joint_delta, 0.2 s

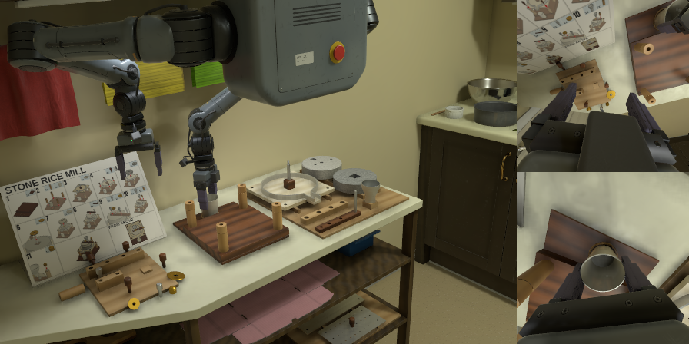R joints 66 -7 -119 49 -56 -3 -64, 464 18 69, 0 0 -100, 58 -82 0, 67. L joints 93 53 -116 119 -68 -9 124, 385 265 271, 0 0 -100, -48 -88 0, 94. Torso joints 786. Base. Camera -892 721 776, 77 -52 -37, -58 -81 -6

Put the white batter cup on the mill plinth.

R497497498495501499500518 L501500500501499500500500 B500500500
